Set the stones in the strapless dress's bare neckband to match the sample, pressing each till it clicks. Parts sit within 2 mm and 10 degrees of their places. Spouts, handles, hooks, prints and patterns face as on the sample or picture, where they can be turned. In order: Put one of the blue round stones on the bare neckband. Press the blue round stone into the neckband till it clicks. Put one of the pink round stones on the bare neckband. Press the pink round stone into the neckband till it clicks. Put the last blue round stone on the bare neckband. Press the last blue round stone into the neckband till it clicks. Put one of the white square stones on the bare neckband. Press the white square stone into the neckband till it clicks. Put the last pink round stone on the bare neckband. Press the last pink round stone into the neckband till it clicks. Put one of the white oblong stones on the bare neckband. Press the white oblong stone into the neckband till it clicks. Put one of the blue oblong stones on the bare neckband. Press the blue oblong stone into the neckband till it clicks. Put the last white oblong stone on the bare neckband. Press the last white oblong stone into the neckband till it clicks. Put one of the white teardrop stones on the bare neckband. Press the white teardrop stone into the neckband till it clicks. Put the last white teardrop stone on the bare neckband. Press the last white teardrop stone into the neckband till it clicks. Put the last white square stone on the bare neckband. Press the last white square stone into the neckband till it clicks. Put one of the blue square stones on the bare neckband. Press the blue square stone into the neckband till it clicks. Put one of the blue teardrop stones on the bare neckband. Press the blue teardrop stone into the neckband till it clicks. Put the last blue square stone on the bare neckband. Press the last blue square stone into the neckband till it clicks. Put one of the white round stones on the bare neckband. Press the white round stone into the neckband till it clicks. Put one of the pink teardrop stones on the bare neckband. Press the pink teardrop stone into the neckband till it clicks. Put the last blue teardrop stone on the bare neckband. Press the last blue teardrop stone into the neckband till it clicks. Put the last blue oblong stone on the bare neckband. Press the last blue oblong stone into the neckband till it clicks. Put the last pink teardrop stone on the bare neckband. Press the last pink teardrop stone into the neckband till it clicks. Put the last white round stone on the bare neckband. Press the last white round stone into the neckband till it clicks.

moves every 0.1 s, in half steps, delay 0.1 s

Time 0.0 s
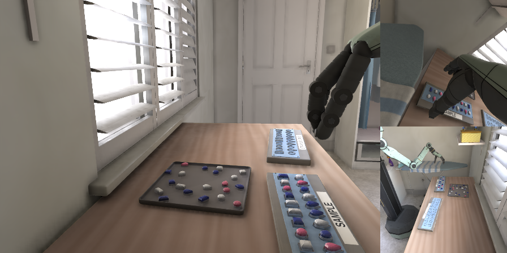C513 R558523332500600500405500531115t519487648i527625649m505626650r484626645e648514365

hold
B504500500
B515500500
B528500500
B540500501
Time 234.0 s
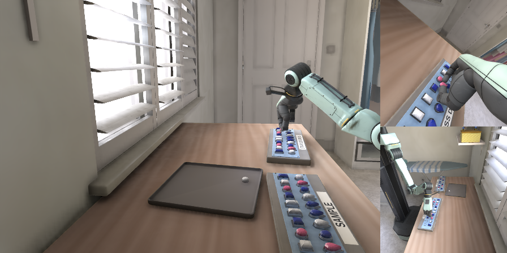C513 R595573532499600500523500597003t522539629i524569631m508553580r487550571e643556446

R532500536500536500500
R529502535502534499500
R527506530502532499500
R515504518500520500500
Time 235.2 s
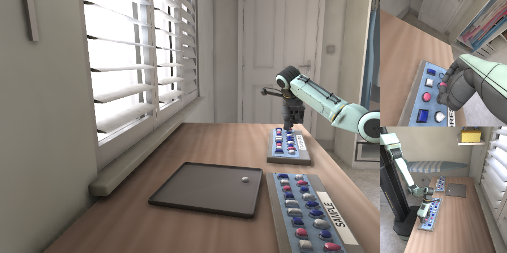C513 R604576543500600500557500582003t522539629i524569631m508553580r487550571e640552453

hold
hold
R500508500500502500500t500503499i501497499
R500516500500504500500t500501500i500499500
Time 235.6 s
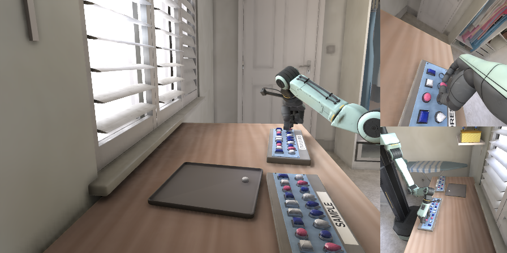C513 R604576543500600500558500582003t522539629i524569631m508553580r487550571e640552453

Rt500499500i500501500
R500500500
R504492498t500498500i500501500
R505484498t500498500i500502500
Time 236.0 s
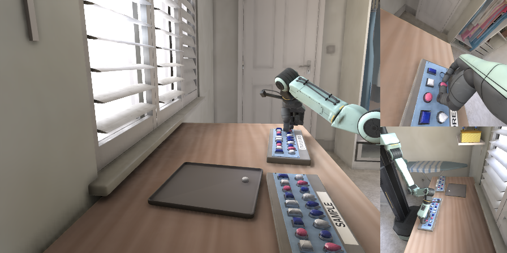C513 R604578543500600500559500581004t522538629i524569631m508553580r487550571e640552453

R505486498t500499500i499504500m500500503r500499503
Rt500501500m500500506r500498506
Rt500502500m500500507r500499506
Rt500502500m499500506r500499505
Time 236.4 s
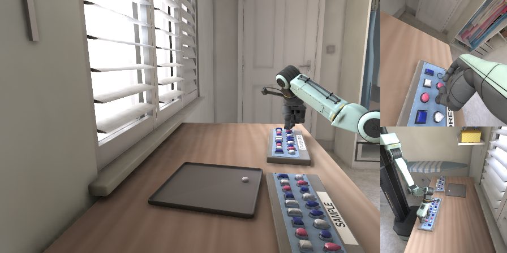C513 R605575542500600500559500581006t522537629i524573631m508552583r487549574e640552453

R501500502i500500499m499500503
R508500512m500500502r500500502
R514506520t500501500m500500501r500500501
R508520514
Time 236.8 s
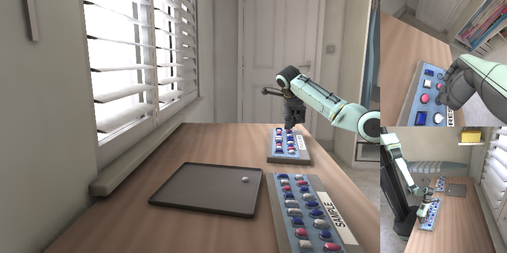C513 R607576544500600500559500581005t522539629i524574630m508552589r487549579e641551454

R501534502
R498546495
R497554493
R500552496t501495506
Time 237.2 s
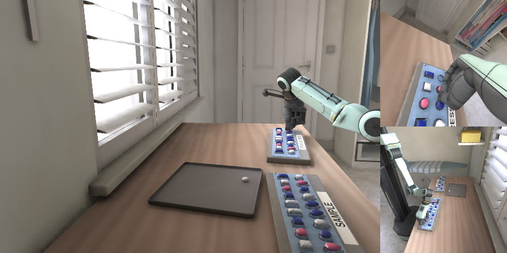C513 R606578545499600501559500581000t521544622i524574630m508552589r487548579e641552454

Rt502492509
R504546498t502490512
Rt502489513
R502542499t503484513i500503500
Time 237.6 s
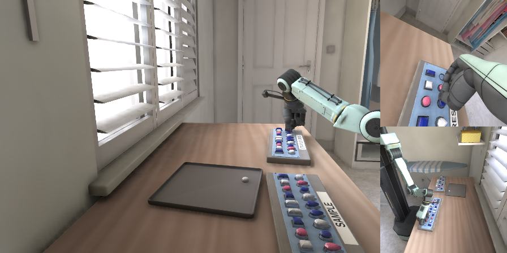C513 R606579545498600501559500581000t521545620i524574630m508552589r487548579e641552454

R502516499t502480515i499505500
R500490496t503478515
R492482486498498496500t502478512
R483480472501494497500t501482507
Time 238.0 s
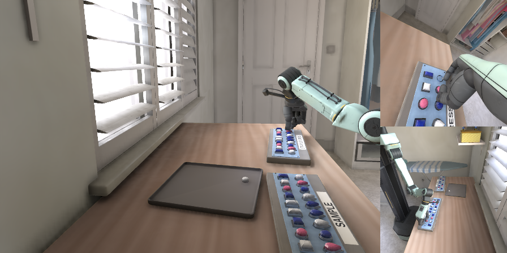C513 R607576545499600500559501580009t523537630i523578630m508552589r487548579e641552455

R474482457502488499500t499497500
R467486447500484500500t498510494
R458496431500480500500t498513493
R450500419500478500500
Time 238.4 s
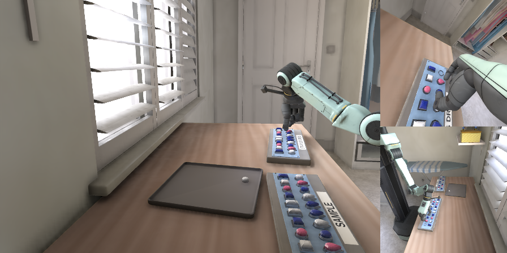C513 R601573535500600500551500586018t523528633i523579630m508552589r487548579e640554447

R445500413500476500500
R445500413500474500500
R448502414497474499500
R446500415497474499500
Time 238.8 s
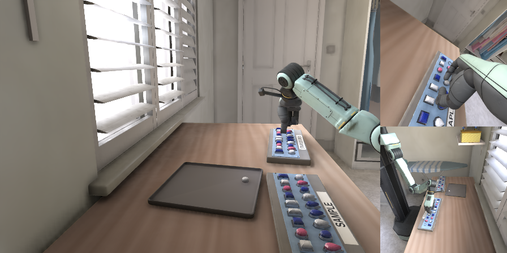C513 R590573518500600501536499593012t522534629i523579630m508552589r487548579e641557439

R446500415498476501500
R446500415498476501500
R446500415498474501500
R445500413498474501500
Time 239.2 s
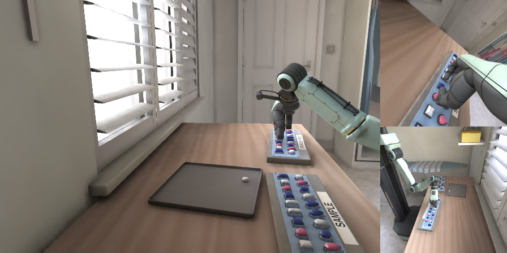C513 R579573499500600501518499598012t522534629i523579630m508552589r487548579e641559431

R445502413498474501500
R446500415498474501500
R446500415498474501500
R446500415498476501500
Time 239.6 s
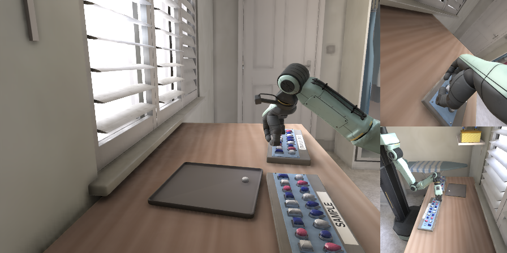C513 R565573477500600501495499600012t522534629i523579630m508552589r487548579e640560423

R446500415498476501500
R444500415498474501500
R446504415498474501500
R446506415498474501500
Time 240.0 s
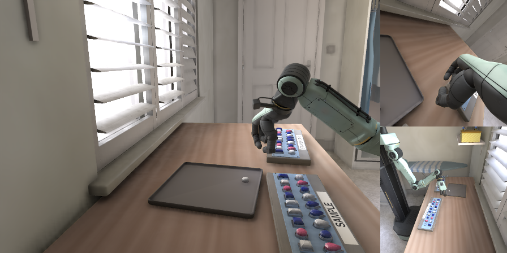C513 R553573458500600501476499597012t522534629i523579630m508552589r487548579e637559418

R448510418498476501500
R449514422498478501500
R459518433498480501500
R467524447498484501500
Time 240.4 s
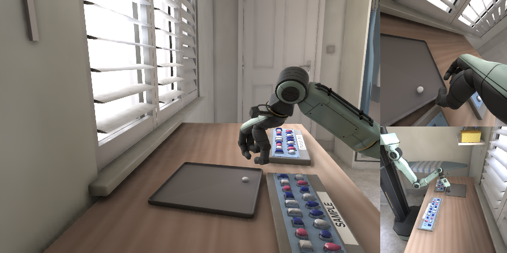C513 R542575440501600501460500591012t522534629i523579630m508552589r487548579e634558413

R477528464499490503500
R486528480499494503500
R495520489498496501500
hold
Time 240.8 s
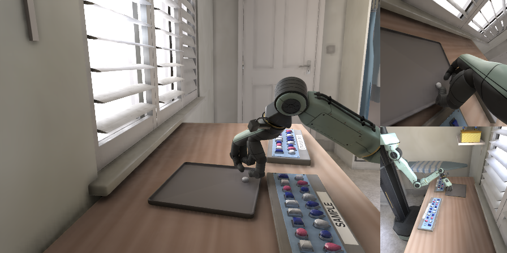C513 R538581433500600500453500588012t522534629i523579630m508552589r487548579e635558411

hold
hold
hold
R496506502t500497500i500498500
R493512503500498500500t500501500i501495500
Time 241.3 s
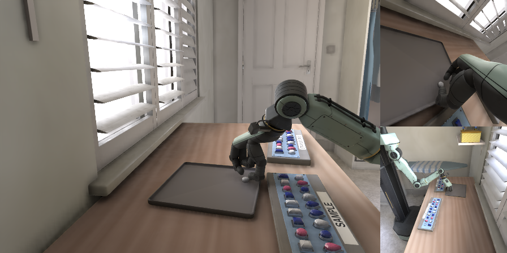C513 R537582433500600500453500588012t522534629i523578630m508552589r487548579e635558412

R495512502
R498506501t500504499i500495500
R500502500t500504499i500495500
Rt500504500i500495500
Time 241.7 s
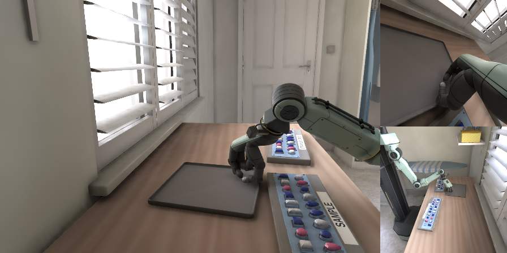C513 R536584434500600500452500588007t522536629i524573631m508552589r487548579e635558412

Ri501495500
Rt500503500i501495500
Rt500499499i500499499
Rt500501498i500498498m500500498r500500498
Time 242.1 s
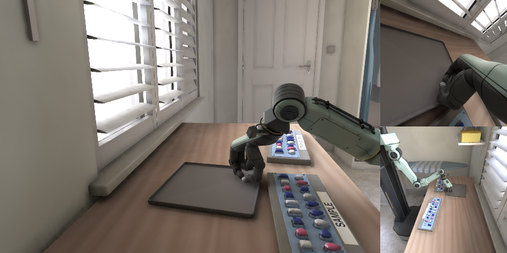C513 R536584434500600500452500588003t522538629i525569631m508552589r487548579e635558412

Rm500500496r500500496
Rt501503499i501497499
R500494500m500500496r500500496
R500486500m500500496r500500497
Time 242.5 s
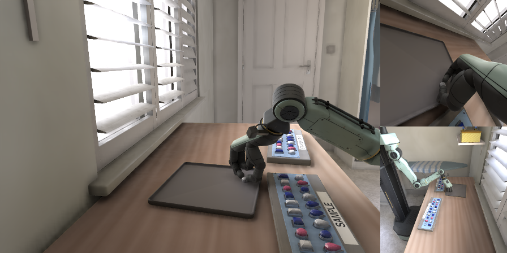C513 R536584433500600500452500588003t522538628i524569630m508552586r487549576e635558412

R500482500i500497499m500500496r500501497
R501480502m500500497r500501498
R507474510
R514468522
